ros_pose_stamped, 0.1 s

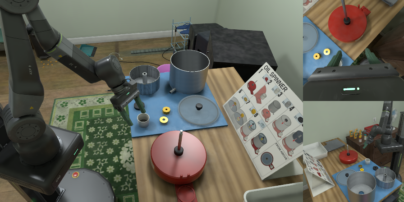R 401 203 1012, 50 -17 -85, -28 -96 3, 75. Base. Camera 649 -356 1688, -22 68 -70, 95 31 -1
pose: {position: {x: 0.4008, y: 0.2026, z: 1.0116}, orientation: {x: 0.952, y: -0.133, z: 0.271, w: 0.053}}
gripper: {position: 0.0750}
base: {forward: 0.0000, left: 0.0000, turn_left: 0.000}

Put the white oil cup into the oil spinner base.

pose: {position: {x: 0.3971, y: 0.2512, z: 0.9876}, orientation: {x: 0.958, y: -0.111, z: 0.262, w: 0.037}}
base: {forward: -0.0001, left: 0.0000, turn_left: 0.000}
